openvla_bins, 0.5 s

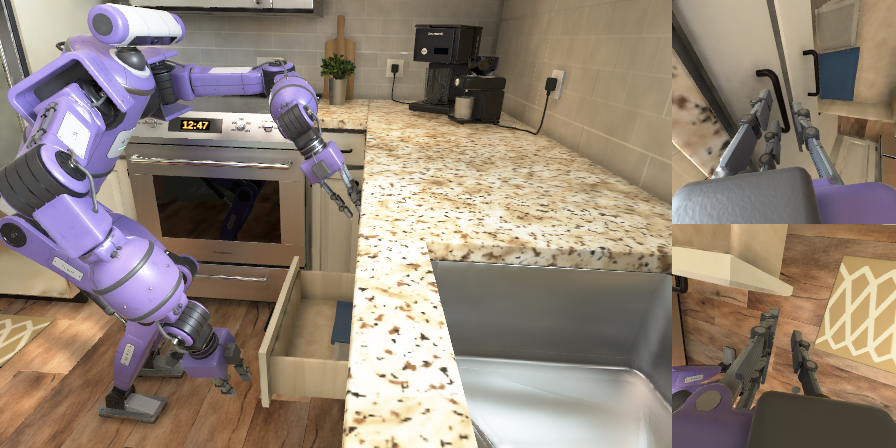R -240 367 961, 18 72 67, -10 69 -72, 25. L 43 -43 1042, 55 78 30, -83 48 29, 25. Camera 1198, 2 -91 -41

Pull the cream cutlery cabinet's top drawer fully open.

124 141 141 126 113 75 50 143 147 135 128 128 128 4
